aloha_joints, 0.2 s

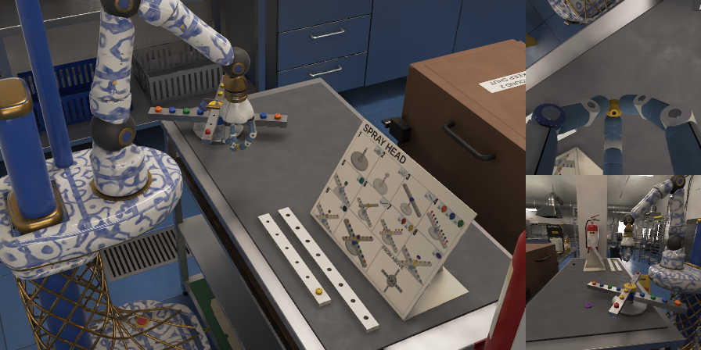R joints -24 6 -32 129 5 46 -39, 379 -35 157, -1 1 -100, 88 47 0, 11, tips 0 -13 146, 13 7 146, -12 6 146. Torso joints 577. Base. Camera -191 -1420 1206, 34 72 -61, 91 -43 0
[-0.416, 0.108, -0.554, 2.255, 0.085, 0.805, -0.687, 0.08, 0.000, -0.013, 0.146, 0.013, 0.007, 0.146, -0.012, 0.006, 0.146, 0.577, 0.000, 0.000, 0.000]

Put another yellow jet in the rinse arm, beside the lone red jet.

[-0.503, 0.098, -0.484, 2.256, 0.086, 0.813, -0.531, 0.00, 0.000, -0.007, 0.143, 0.005, 0.003, 0.142, -0.004, 0.002, 0.142, 0.577, 0.000, 0.000, 0.000]
